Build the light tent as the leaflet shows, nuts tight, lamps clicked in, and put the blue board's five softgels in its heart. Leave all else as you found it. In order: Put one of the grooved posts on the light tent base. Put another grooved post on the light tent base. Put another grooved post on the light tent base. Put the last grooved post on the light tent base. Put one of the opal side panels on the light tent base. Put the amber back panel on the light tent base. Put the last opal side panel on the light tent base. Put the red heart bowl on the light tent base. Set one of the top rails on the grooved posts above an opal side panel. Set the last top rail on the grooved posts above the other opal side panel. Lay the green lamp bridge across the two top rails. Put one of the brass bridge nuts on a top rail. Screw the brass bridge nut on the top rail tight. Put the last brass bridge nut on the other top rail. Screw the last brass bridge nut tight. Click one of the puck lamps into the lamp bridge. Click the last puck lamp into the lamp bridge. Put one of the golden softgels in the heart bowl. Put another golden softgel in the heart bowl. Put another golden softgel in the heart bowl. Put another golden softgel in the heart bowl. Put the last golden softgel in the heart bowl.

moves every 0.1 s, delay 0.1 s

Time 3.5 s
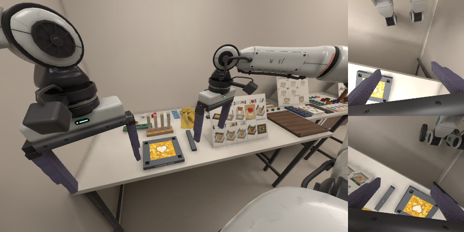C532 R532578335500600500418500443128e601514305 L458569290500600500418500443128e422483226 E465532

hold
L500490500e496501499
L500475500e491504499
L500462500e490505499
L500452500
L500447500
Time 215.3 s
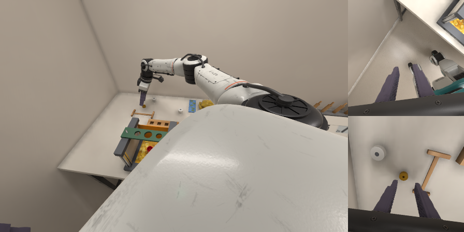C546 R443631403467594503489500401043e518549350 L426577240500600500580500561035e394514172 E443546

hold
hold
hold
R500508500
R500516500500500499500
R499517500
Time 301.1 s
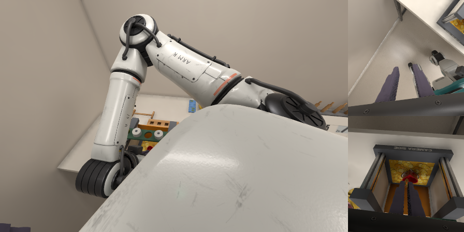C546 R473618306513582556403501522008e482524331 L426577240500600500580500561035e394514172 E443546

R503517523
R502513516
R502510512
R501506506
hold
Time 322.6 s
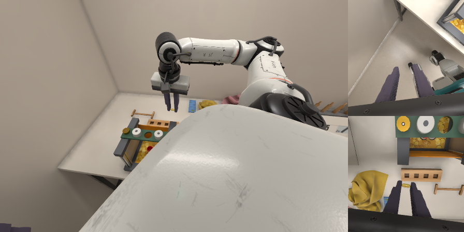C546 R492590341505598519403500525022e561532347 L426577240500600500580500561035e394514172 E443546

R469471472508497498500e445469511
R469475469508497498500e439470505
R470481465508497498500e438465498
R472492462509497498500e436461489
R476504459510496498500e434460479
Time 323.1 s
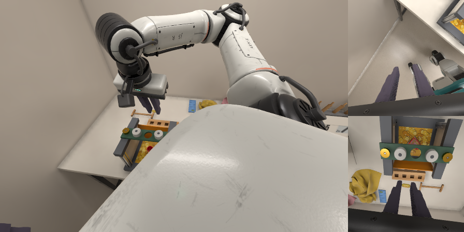C546 R475578323507593536402500520022e527513348 L426577240500600500580500561035e394514173 E443546

R482518459509496499500e436473475
R487527461507497499500e438490475
R491534464505498499500e439503474
R494538466505498499500
R496539467505498500500
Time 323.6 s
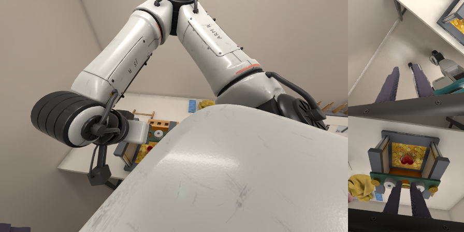C546 R469593302508586551401501515022e491508332 L426577240500600500580500561035e394514172 E443546

R496538469504498500500
R498535478503498500500
R499532490503498500500
R502528509
R504524526
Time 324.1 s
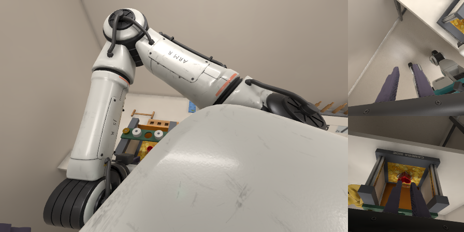C546 R468612295507582558401500512022e474520321 L426577241500600500580500561035e395514173 E443546

R505523533
R504523533e520514525
R504520528
R503517523
R502514516
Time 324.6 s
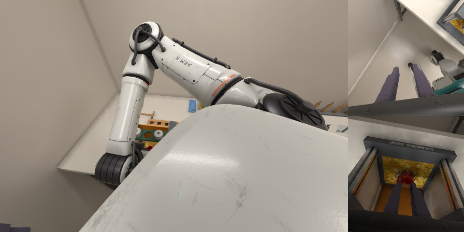C546 R470623311507582557401500512022e483525332 L426577240500600500580500561035e394514172 E443546

R502510511
R501505506
R500502502
hold
hold
hold
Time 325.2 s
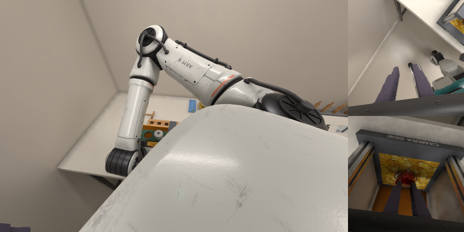C546 R471626314506582557401500512022e485527334 L426577240500600500580500561035e394514172 E443546

hold
R500500500500500500508
hold
hold
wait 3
R499492492
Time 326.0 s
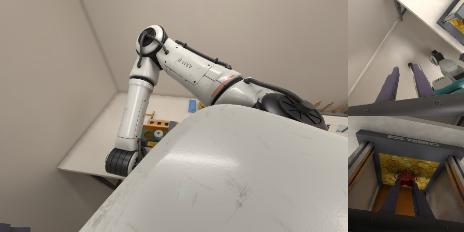C546 R471626314506582557401500512030e485527334 L426577240500600500580500561035e394514172 E443546

R498485484
R496479475
R495476467
R495474463
R496472463500501500497
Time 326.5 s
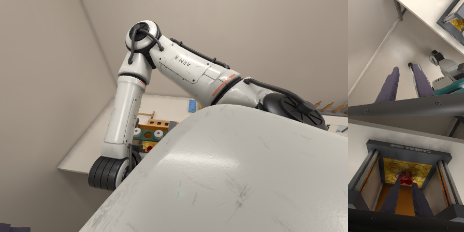C546 R469616301506582557401500511030e477522325 L426577240500600500580500561035e394514172 E443546

R501467470499506500500e490481481
R509462481498511500500e503465489
R519462501497517500500e523464510
R526465520496522501497e543474532
R528469532495524501500e556484542
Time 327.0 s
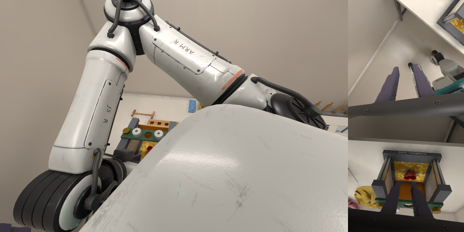C546 R474597293516584552405499531024e485508327 L426577241500600500580500561035e394514173 E443546

R527473537496524501497e562491541
R525477539497523502500e566498536
R523481542497521502497e568497527
R521485546498520502500e566498518
R518489548498520502500e560507514
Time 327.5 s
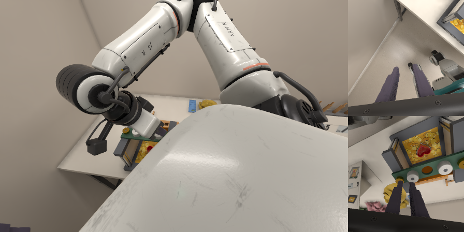C546 R488584314531589533427500568018e522505344 L426577240500600500580500561035e394514172 E443546

R515493549498519502500
R514497550499518502500
R515503550500517502500
R517509549500517502500
R519516547500517502500
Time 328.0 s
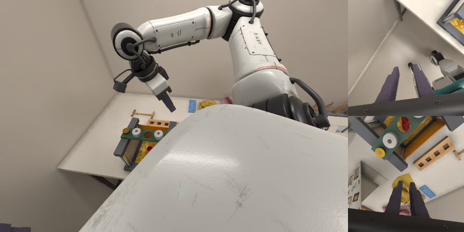C546 R496582340535592517455501589018e547517349 L426577240500600500580500561035e394514172 E443546

R520522545501516502500
R522526542501515502500
R523530539501515503500
R524533537501515503500
R524535535501514502500
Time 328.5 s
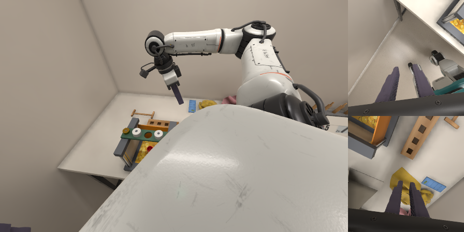C546 R508595363533594504485501599018e560530347 L426577240500600500580500561035e394514172 E443546

R524536533501513502500
R524537531501513502500
R525539530501513502500
R525540529502513502500
R525540528502512502500
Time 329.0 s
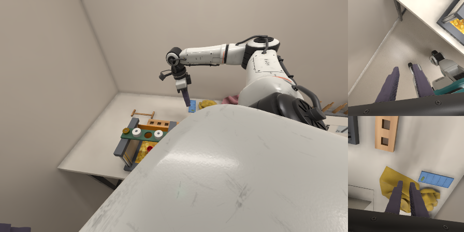C546 R521615379529596495511501599018e565535346 L426577240500600500580500561035e394514172 E443546

R524538527502511502500e499508502
R520532524502510502500e497509502 Le500501501
R515524518502508501500
R509514510501504501500
hold
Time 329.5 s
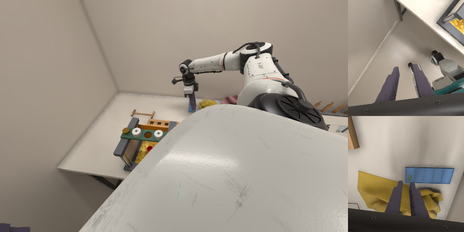C546 R531632391525596492530500595018e562538347 L426577240500600500580500560035e394515172 E443546

hold
hold
R498501500502502504500
R496502501503504508500
R494502502504505512500
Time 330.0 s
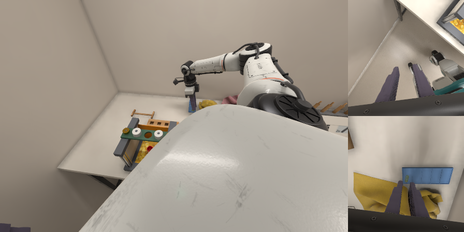C546 R531633392520598493532500595018e566539345 L426577240500600500580500561035e394515172 E443546

R493503502505506513500
R494507502505505511500
R496510502504503509500
R498511501502502505500
R500510500
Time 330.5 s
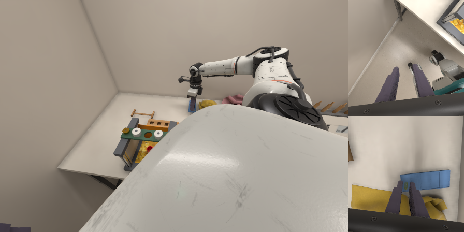C546 R528636393500600500540500592018e574540341 L426577240500600500580500561035e394515172 E443546

R500506500
hold
R500500500
R500500500500500500497
hold
hold
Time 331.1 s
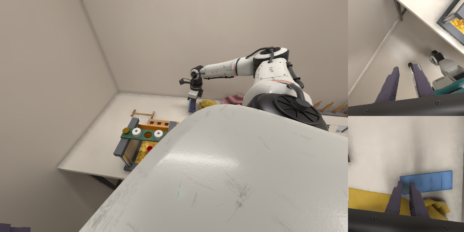C546 R528639393500600500540500592015e574540342 L426577240500600500580500561035e394515172 E443546

R500500500500500500497
hold
R500500500500500500497
hold
R500500500500500500497
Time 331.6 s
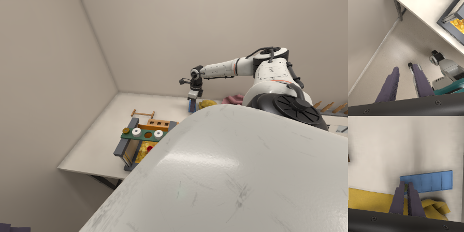C546 R528639393500600500540500592009e573540342 L426577240500600500580500561035e394515172 E443546

hold
hold
R500486500
R500471500
R499459498500499500500
R499452494499496499500
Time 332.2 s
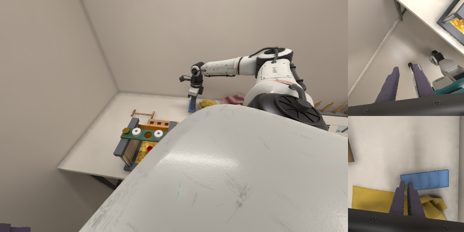C546 R528630393500600501540500592008e577540339 L426577240500600500580500561035e394515172 E443546

R496454483498489496500
R492461471498482494500
R489475459498475491500
R487488452498469489500
R485495450499467489500
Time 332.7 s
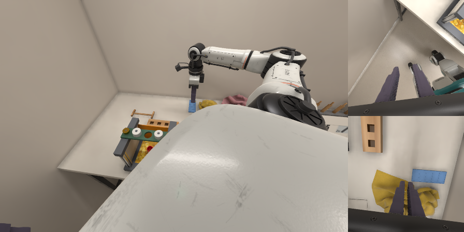C546 R524610378510599500509499600008e580540337 L426577240500600500580500561035e394515173 E443546

R484496450500468490500
R483492451501469490500
R481486453502471491500
R478479457502475492500
R477473461502478493500
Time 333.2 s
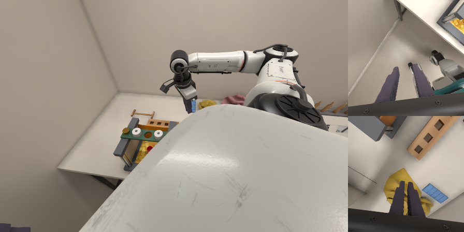C546 R514604352524596515452498588008e571538343 L426577240500600500580500561035e394515173 E443546

R477466466502482495500e462483517 Le500500499
R477462469501487496500
R476460472501490497500
R474462472501490497500e453470508
R471471467501487496500e446460502
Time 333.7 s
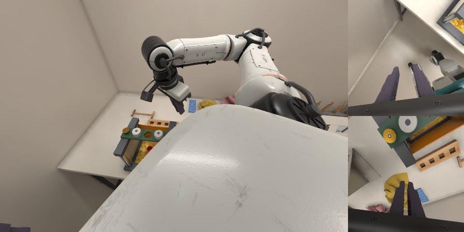C546 R501584335525593527430499571008e549525350 L426577240500600500580500561035e394514173 E443546

R469483462502485496500e442451494
R468498460504484497500e438450485
R469511459504483497500e435455476
R472522460503483497500e432472472
R474529462503483497500e431490472
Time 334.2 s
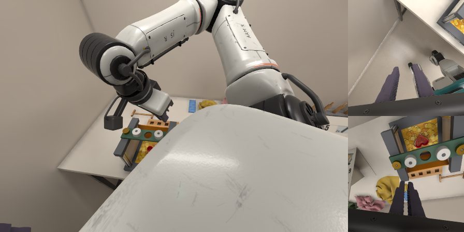C546 R485581314521589541412499547008e514502341 L426577240500600500580500561035e394514173 E443546

R475533463503484498500
R475534463504484499500
R475535464504484499500
R477536466503484499500
R481535477502486500500
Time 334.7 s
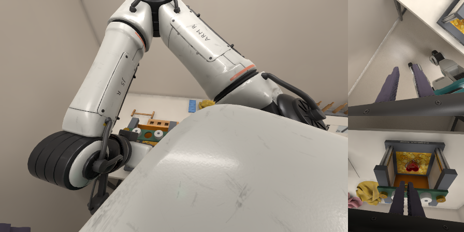C546 R471599295510583554402500519008e478508320 L426577240500600500580500561035e394514173 E443546

R486532491502490500500
R495529510501494500500
R502526526e508517520
R505525534e516514528
R505525535
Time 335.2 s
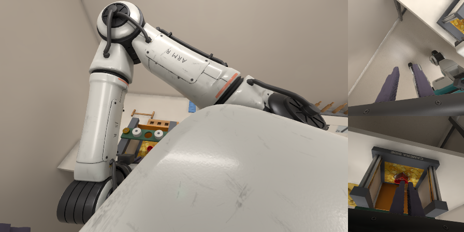C546 R467615298504582558400500506008e476518322 L426577240500600500580500561035e394515172 E443546

R504522530
R504518524
R502514518
R501511512e508511511
R501507506
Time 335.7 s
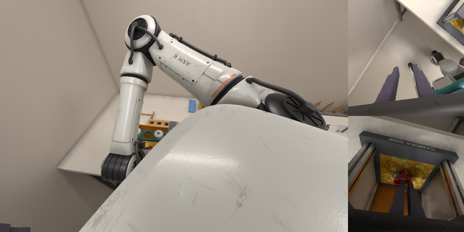C546 R469625312503582557400500506008e482524331 L426577240500600500580500561035e394514172 E443546

hold
hold
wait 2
R500500500500500500508
hold
hold
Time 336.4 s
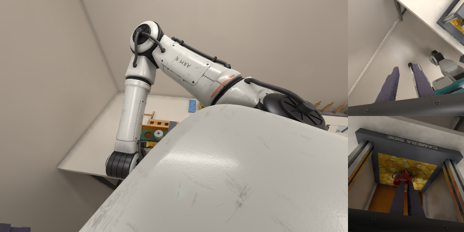C546 R469626313503582557400500506008e482524331 L426577240500600500580500561035e394514172 E443546

hold
hold
hold
R499492492
R498484483
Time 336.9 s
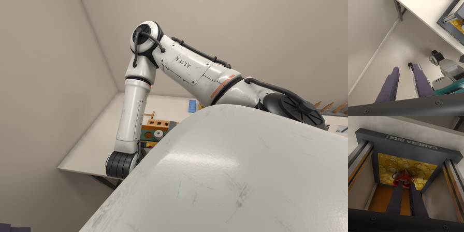C546 R469626313503582557400500506016e482524331 L426577240500600500580500561035e394514172 E443546

R496478474
R495475466
R495473462
R495471463498500500540
R498465476492500500540
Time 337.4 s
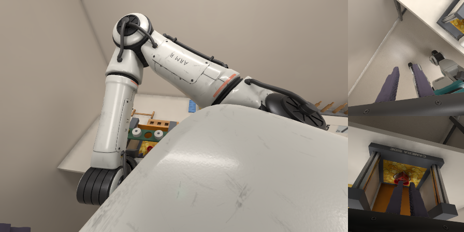C546 R467613296503582557400500505016e474518320 L426577240500600500580500561035e394514173 E443546

R501459491485501501540
R503457501482501501540
R503458505481500501540
R503458506481500501524
R503459506482500501500
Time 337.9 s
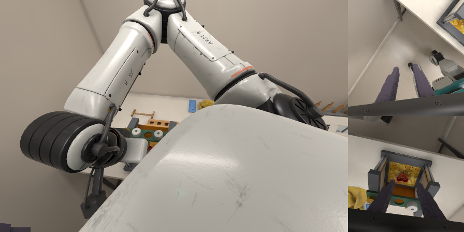C546 R467590292501595531400499506070e502509339 L426577240500600500580500561035e394515172 E443546

R502465505484500500500e547500518
R502473505488500500500
R501485503493500500500
hold
hold
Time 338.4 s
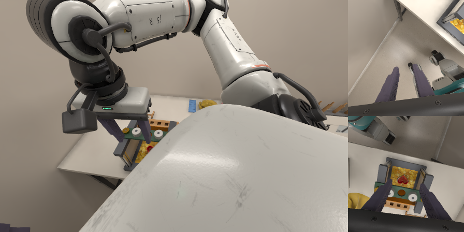C546 R468575294500600508400500505070e518509345 L426577240500600500580500561035e394514172 E443546

hold
hold
hold
hold
hold
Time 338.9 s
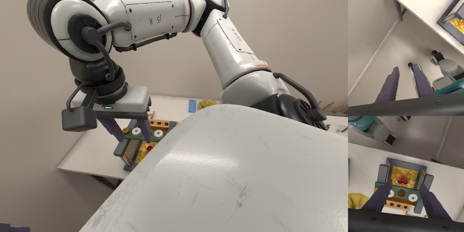C546 R468575294500600509400500505070e517509345 L426577240500600500580500561035e394514172 E443546

hold
hold
hold
hold
hold
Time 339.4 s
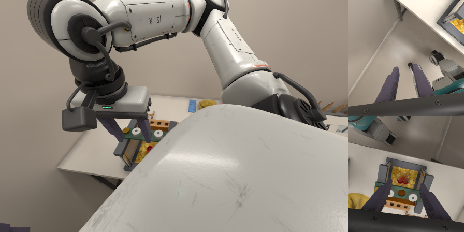C546 R468575294500600509400500505070e517509345 L426577240500600500580500561035e394514172 E443546

done
